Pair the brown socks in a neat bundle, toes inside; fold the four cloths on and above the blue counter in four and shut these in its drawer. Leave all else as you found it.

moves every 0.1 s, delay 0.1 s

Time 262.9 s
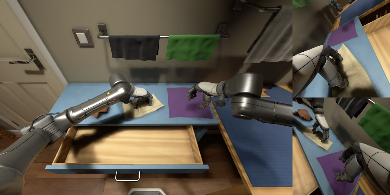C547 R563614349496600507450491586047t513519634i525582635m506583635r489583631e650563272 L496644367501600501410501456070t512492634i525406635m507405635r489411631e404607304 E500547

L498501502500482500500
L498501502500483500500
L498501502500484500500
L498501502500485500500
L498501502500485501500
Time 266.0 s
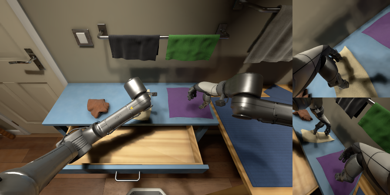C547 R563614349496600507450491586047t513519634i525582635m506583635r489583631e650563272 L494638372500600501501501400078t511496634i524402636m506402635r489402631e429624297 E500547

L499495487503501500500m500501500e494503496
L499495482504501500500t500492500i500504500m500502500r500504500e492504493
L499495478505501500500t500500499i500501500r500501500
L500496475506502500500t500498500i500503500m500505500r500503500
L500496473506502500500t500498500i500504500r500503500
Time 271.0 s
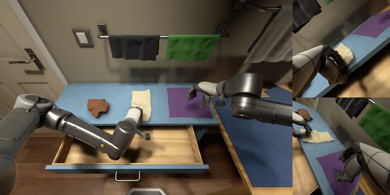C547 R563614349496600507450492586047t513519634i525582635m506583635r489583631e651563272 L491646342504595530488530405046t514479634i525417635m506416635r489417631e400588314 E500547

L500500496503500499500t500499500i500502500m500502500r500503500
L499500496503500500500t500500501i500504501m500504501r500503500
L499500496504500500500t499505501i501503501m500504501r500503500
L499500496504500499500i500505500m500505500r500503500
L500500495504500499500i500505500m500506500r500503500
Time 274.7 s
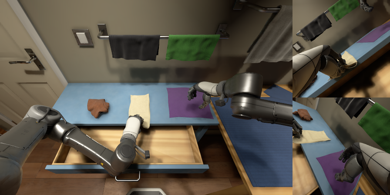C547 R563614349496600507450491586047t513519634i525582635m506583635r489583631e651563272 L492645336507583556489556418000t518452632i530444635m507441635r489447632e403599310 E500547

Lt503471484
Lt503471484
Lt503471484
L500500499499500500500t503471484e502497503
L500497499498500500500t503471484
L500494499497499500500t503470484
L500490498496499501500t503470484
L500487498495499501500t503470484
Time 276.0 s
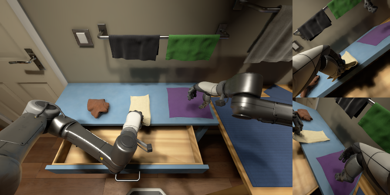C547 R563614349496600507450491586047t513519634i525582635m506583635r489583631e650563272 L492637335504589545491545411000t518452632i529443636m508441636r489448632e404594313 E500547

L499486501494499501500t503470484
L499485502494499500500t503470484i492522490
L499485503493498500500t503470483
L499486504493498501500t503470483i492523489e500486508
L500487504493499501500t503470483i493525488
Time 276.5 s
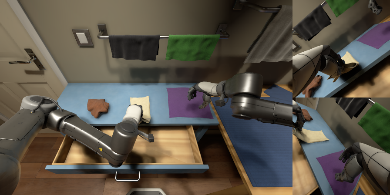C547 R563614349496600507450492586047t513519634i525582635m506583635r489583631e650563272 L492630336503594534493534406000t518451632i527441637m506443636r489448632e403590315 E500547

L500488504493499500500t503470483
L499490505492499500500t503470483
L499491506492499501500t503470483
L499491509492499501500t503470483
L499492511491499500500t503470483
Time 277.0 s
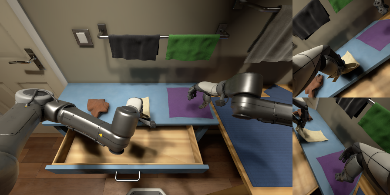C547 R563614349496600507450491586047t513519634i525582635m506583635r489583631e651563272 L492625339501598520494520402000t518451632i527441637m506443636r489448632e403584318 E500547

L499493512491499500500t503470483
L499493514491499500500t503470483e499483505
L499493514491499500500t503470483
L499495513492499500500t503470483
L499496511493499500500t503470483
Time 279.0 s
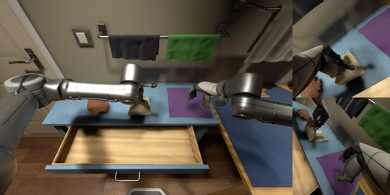C547 R563614349496600507450491586047t513519634i525582635m506583635r489583631e650563272 L492623359500598482500482402000t518451632i527441637m506443636r489448632e404572322 E500547

L499506514495499500500t503470483
L499507513495498499500t503470483e506498503
L498508512495498499500t503470483
L499509512495499500500t503470483
L499509511495499500500t503470483
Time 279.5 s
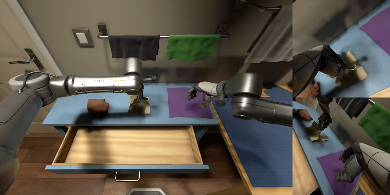C547 R563614349496600507450491586047t513519634i525582635m506583635r489583631e650563272 L492628366501596471503471404000t518451632i527441637m506443636r489448632e407571324 E500547

L499509510496499500500t503470483
L499509509496499499500t503470483
L499509508496499499500t503470483
L499509507496499500500t503470483
L499510507496499500500t503470483
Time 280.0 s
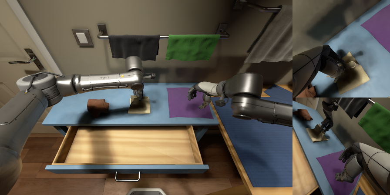C547 R563614349496600507450492586047t513519634i525582635m506583635r489583631e650563272 L492633372502593463504463407000t518451632i527441637m506443636r489448632e411573325 E500547

L499510506496499500500t503470483
L499510505496499500500t503470483
L499509505497499500500t503470483
L498508504498499500500t503470483
L499506502498500500500t503470483
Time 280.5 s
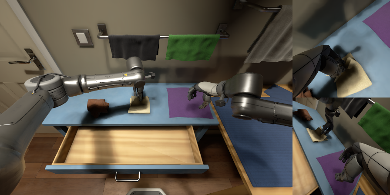C547 R563614349496600507450492586047t513519634i525582635m506583635r489583631e650563271 L492639375502590456506456410000t518451632i527441637m506443636r489448632e415575326 E500547

L499504501t503470483
Lt503470483
Lt503470483
Lt503470483
Lt503470483
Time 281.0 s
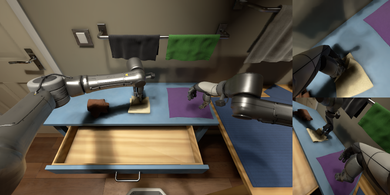C547 R563614349496600507450491586047t513519634i525582635m506583635r489583631e650563272 L492640375502589455505455411000t518451632i527441637m506443636r489448632e417576326 E500547

Lt503470483
Lt503470483
Lt503470483
Lt503471484i493524488
Lt502480491i495518492m500508496r500498500
Lt500496498i497508496m500502498r500494500
Lt498509502i498498498m501496499r500493499
L499498499501500499500t498508503i496500499m501498500r500494500
L499498499502500500500t498512503i497498499m501495500r500493500
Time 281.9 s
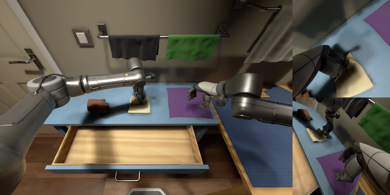C547 R563614349496600507450492586047t513519634i525582635m506583635r489583631e650563272 L492640375502589455505455411000t518452632i527439636m506441635r489443631e416576326 E500547

L499498499502500500500t499506501m500497500
L500498499t499505500i500495500m500495500r500495500
L500498499502500500500t500500499i501499500m500499500r500499500
L500498499t500502499i501497500m500497500r500496500
L499498500502500500500t500501500m500499500r500498500
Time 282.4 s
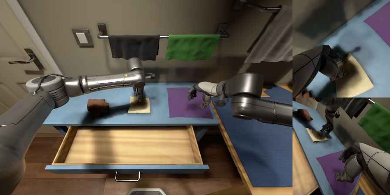C547 R563614349496600507450492586047t513519634i525582635m506583635r489583631e650563272 L492640376502591458506458410012t516464635i525436635m507436635r489436631e416576326 E500547

L499497501502500500500t499505500i500495500m500495500r500495500
L499498502502500500500t500502500i500498500m500498500r500498500
L499498503503500500500t499505500i500495500m500495500r500495500
L499498503503500500500t500502500i500498500m500498500r500498500
L498497502503500500500t499504500i500495500m500495500r500496500
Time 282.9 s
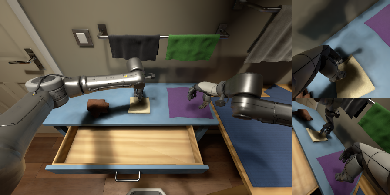C547 R563614349496600507450492586047t513519634i525582635m506583635r489583631e650563272 L492639377502592461506461408020t516467634i525432635m507431635r489431631e415576326 E500547

L498497502503500500500t500502500i500498500m500498500r500499500
L499497501504500500500t499505500i500496500m500496500r500496500
L499497500504500500500t500502500i500499500m500499500r500498500
L499495499505500500500t499504500i500496500m500496500r500495500
L499494498505500500500t500502500i500498500m500498500r500498500
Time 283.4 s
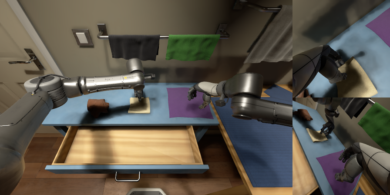C547 R563614349496600507450492586047t513519634i525582635m506583635r489583631e650563272 L492638379502594467506467406030t515473634i525426635m507426635r489426631e414576325 E500547

L499492497506500500500t499504500i500496500m500496500r500496500
L499491497506500500500t500502500i500498500m500498500r500499500e496496500
L499490497507500500500t499504500i500496500m500496500r500497500
L500489498507500501500t500502500i500498500m500498500
L499490498507500501500t499503500i500497500m500497500r500497500
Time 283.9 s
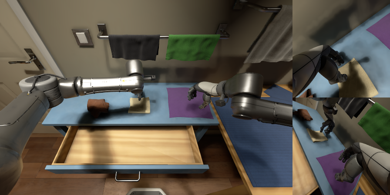C547 R563614349496600507450492586047t513519634i525582635m506583635r489583631e650563272 L492634378501597478506478403039t514477634i525422635m507422635r489421631e411574325 E500547

L499491497507500500500
L499492495507500500500t500503500i500498500m500498500r500497500
L499492492507500500500r500498500
L499493487507501500500t500502500i500498500m500498500r500498500
L499493483508502500500
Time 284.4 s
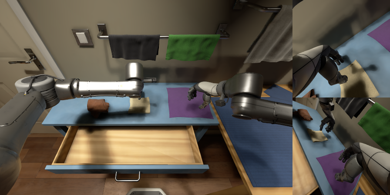C547 R563614349496600507450492586047t513519634i525582635m506583635r489583631e650563272 L492630377501600491506491401046t513481634i525418635m507418635r489417631e409574324 E500547

L500492480508502500500t500502500i500498500m500498500r500498500
L500492478508502500500e493502496
L500494476508502500500t500502500i500498500m500498500r500498500e493502496
L499494475507502500500
L499495475507502500500t500502500i500498500m500498500r500498500
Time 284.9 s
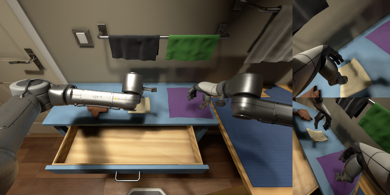C547 R563615349496600507450491586047t513519634i525582635m506583635r489583631e650563272 L492626368500600506502506400051t513483634i525416635m507415635r489415631e404576321 E500547

L499494476507502500500
L499495477506502501500t500503500i500498500m500498500r500498500
L499496479505502501500t500502500
L500497483504502500500t500502500i499497500m499498500r500498500
L500498486503501500500r500498500e499501500
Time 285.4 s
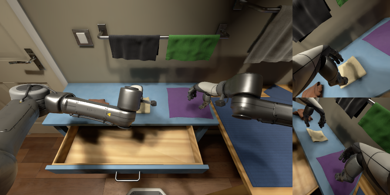C547 R563615349496600507450492586047t513519634i525582635m506583635r489583631e650563272 L492624356500598518499518402057t513486634i525413635m507413635r489412631e402580319 E500547

Lt500501500i500499500m500499500
L499499497
hold
hold
L499501498t500502500i500498500m500498500r500498500
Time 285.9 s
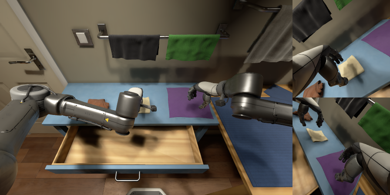C547 R563614349496600507450491586047t513519634i525582635m506583635r489583631e650563272 L492623353500598521498521402059t512487634i525411635m507412635r489411631e402580319 E500547

L499504497i500499500r500499500
L499506497t499504500i500497500m500496500r500497500
L498507497t500501500i500499500m500499500r500499500
L498508496t499504500i500496500m500496500r500496500
L498509495500499500500t500501500i500498500m500499500r500498500
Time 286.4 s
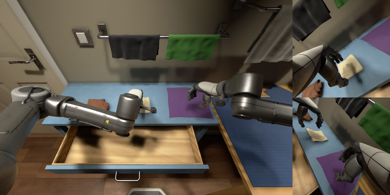C547 R563614349496600507450491586047t513519634i525582635m506583635r489583631e650563272 L492625352500598521498521402065t512490634i525409635m507408635r489408631e402582318 E500547

L498510494t499504500i500496500m500496500r500496500
L498511495500499500500t500502500i500499500m500499500r500499500
L498511495t499504500i500496500m500496500r500496500
L498510495499499500500t500502500i500498500m500498500r500498500
L498510495t499504500i500495500m500495500r500495500e500504498
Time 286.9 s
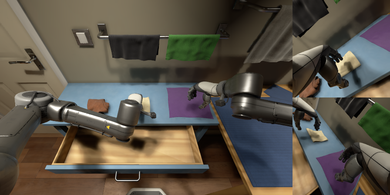C547 R563614349496600507450492586047t513519634i525582635m506583635r489583631e650563272 L492631350500598521499521402073t511494634i525405635m507405635r489404632e402586316 E500547

L498510495t500502500i500498500m500498500r500498500e500504498
L498509495500499500500t499504500i500496500m500496500r500496500e500505498
L498507495i500498500m500498500r500498500
L498505496t499504500i500496500m500496500r500496500
L499504497
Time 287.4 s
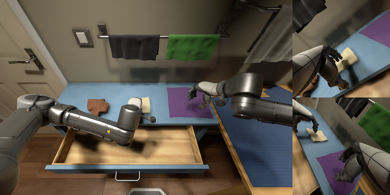C547 R563614349496600507450492586047t513519634i525582635m506583635r489583631e650563272 L491636348499598520501520402083t510499634i525399635m507399635r489399632e403589315 E500547

hold
L499501499
hold
hold
L499502499
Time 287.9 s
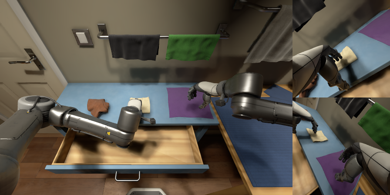C547 R563614349496600507450492586047t513519634i525582635m506583635r489583631e650563272 L491638347499598520501520402088t510501634i525397635m507397635r488396632e402590315 E500547

L499505499
L500508499
L499510499
L499511499
L499511499
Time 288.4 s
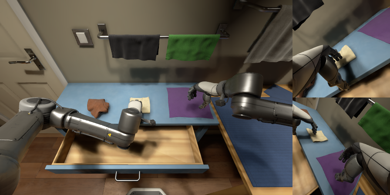C547 R563614349496600507450492586047t513519634i525582635m506583635r489583631e650563272 L491641347499598520501520402088t510501634i525397635m507397635r488396632e403592314 E500547

L499509499e500502499
L499506499i500502500m500502500r500501500
L499503498t500501500i500501500m499500500r500503500
L499501497501500500500t500494501i499505501m500502500r500506500
L499500496t500500499i500502500r500501500
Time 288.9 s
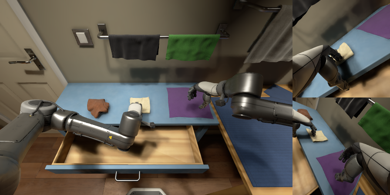C547 R563614349496600507450491586047t513519634i525582635m506583635r489583631e650563272 L491646347499598520501520402088t510502634i525398635m507397635r488397632e403594313 E500547

L499500496501500499500t500498499i500504500m500505500r500502500
L499500496502500499500t500499499i500503500m500505500r500502500
L499500496t501495500i500504500m500505500r500504500
L499500496501500500500t501494500i500504500m500505500r500504500
L499500496501500500500t500490500i500505500m500503500r500505500
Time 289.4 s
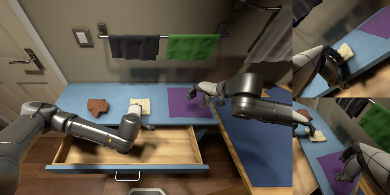C547 R563614349496600507450492586047t513519634i525582635m506583635r489583631e651563272 L491646346500597523501523403079t511497634i525403636m507401635r489402632e403595312 E500547

L500500496502500500500t500499500i500501500m500501500r500501500
L500499496t500498500i500503500m500504500r500502500
L499499496501500500500t500498500i500504500m500505500r500503500
L499500496502500500500t501495500i500505500m500505500r500505500
L499500496i500504500m500505500
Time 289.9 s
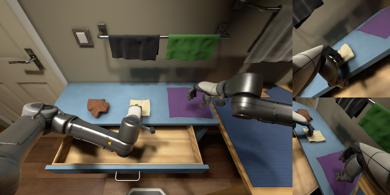C547 R563614349496600507450492586047t513519634i525582635m506583635r489583631e650563272 L491646344500597525501525403068t512491634i525407635m507406635r489407632e403596311 E500547

L499500496502500500500t501496500i500505500m500505500r500504500
L499500496502500500500m500505500
L500500496502500500500t500496500m500501500r500504500
L500500496502500500500t501484498i499509499m500505499r500504500
L499500496503500500500t500499500i500503500m500503500r500502500e502500501
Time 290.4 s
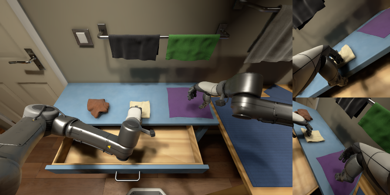C547 R563614349496600507450492586047t513519634i525582635m506583635r489583631e650563272 L491646343500596529501529404057t513485634i525413635m507411635r489413632e403598311 E500547

L499500496503500500500t500500501i500503500m500505500r500503500
L499500496503500500500t499504501i500503501m500504501r500504500
L499499496503500500500i500504500m500505500
L499500496503500500500i500505500m500505500r500504500
L499500496503500500500t500498500i500502500m500502500
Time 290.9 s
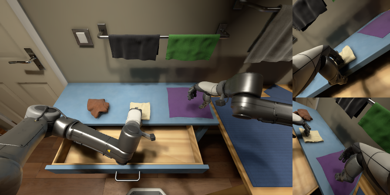C547 R563614349496600507450492586047t513519634i525582635m506583635r489583631e650563272 L491645341499594534501534406048t513482634i525419636m507417636r489419632e404599310 E500547

L499500496504500500500t501489498i500506499m500502499r500505500
L499500496504500500500t500499500i500502500m500502500r500502500
L499500496504500500500t500498500i500503500m500505500r500501500
Lt500499500m500501500r500501500
L500500498501500500500t501483497i499509498m500504499r500504500
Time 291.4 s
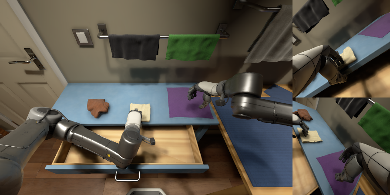C547 R563614349496600507450492586047t513519634i525582635m506583635r489583631e650563272 L491646340499591540501540409040t514477634i525423636m506421635r489423632e405601309 E500547

Lt500500501i500501500m500502500r500500499
Lt499500500i500502500m500501500r500500499
Lt499506501i500497500m500501500r500498500
Lt500501500i501500500m500501500r500501501
L499500498502500500500t500499500i500501500m500500501r500503500
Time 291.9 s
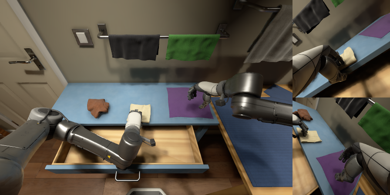C547 R563614349496600507450491586047t513519634i525582635m506583635r489583631e650563272 L491646340499591541501541409032t515473634i525426635m506423635r489424631e405601309 E500547

L499500497504500500500t501491499i500505500m500502500r500505500
L499500496506500500500t500498500i500501500m500503500r500502500
L499500495507500500500t500498501i500503500m500506500r500502500
L499501495507500500500i500503500m500505500e503503499
L499500496507500499500t500493498i499505499m500502499r500504500
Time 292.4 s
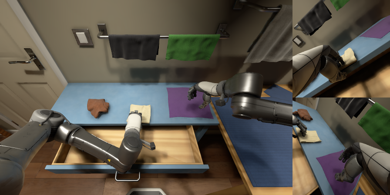C547 R563614349496600507450492586047t513519634i525582635m506583635r489583631e650563272 L491646339499588548500548412027t515470634i525427635m506426636r489428631e406603308 E500547

L499500496506500500500t500499500i500501500m500502500r500501500
L499499496504500500500t500497500i500503500m500505500r500504500e500509493
L500498496i500503501r500504500e498510491
L499498496t501496500i500504500m500506499r500505500e497509491
L499498496t501496500i500505500m500506499r500504500e498507492
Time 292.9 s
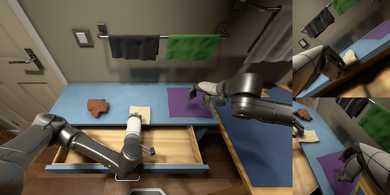C547 R563614349496600507450492586047t513519634i525582635m506583635r489583631e650563272 L491646337499583556501556417018t516466634i525432636m506431636r489433631e407607306 E500547

L499498497t501491498i500506498m500503499r500505500e498507493
Lt502478491i498513495m500507497r500504500
Lt503470486i497518493m500509496r500504500
Lt502478490i498514495
Lt503474487i498517493m499508497
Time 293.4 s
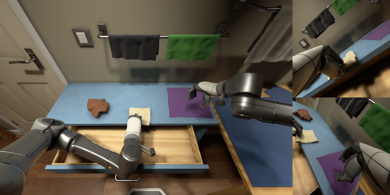C547 R563614349496600507450491586047t513519634i525582635m506583635r489583631e650563272 L491645336499583556501556417000t518455632i524439634m507438634r489440631e406609303 E500547

Lt503472486i498518492m499508497r500501500
Lt503472486m499509497
Lt503472485i497519492r500502500
Lt503472485m500510496
Lt503471485i497520492m500510496
Lt503471485i498520491
Lt503471485m499511496r500502500
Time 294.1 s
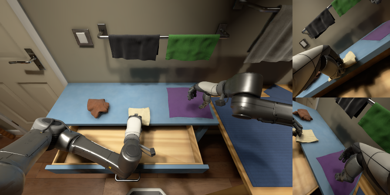C547 R563614349496600507450491586047t513519634i525582635m506583635r489583631e650563272 L491645337499583556500556417000t518454632i524439635m507438634r489442632e406609303 E500547

Lt503471484i495520491
Lt503471485i492518492r500503499
Lt503471485m499512495
Lt503471485
Lt503471485i495521491m500512495
